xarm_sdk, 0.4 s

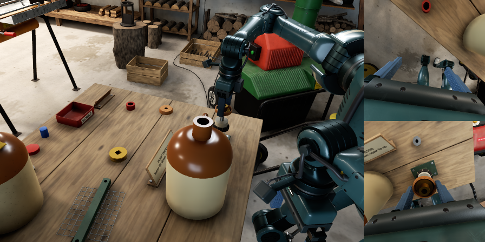R 366 -277 155, 1 0 -100, -53 -85 0, 56. L 358 201 200, 0 0 -100, 0 -100 0, 110. Base. Camera 607 493 665, -11 -80 -58, -99 10 4
right.set_servo_cartesian([366.3, -277.3, 154.6, 180.0, -0.4, -32.1])
right.set_gripper_position(430)
left.set_servo_cartesian([357.8, 201.4, 199.9, -180.0, 0.0, 0.1])
left.set_gripper_position(850)
base.move(0.0, 0.0, 0.0)

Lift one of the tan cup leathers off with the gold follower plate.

right.set_servo_cartesian([354.9, -233.1, 195.2, 179.9, -0.4, -32.1])
right.set_gripper_position(392)
left.set_servo_cartesian([357.8, 201.5, 199.9, -180.0, 0.0, 0.1])
base.move(-0.2, 0.1, 0.0)
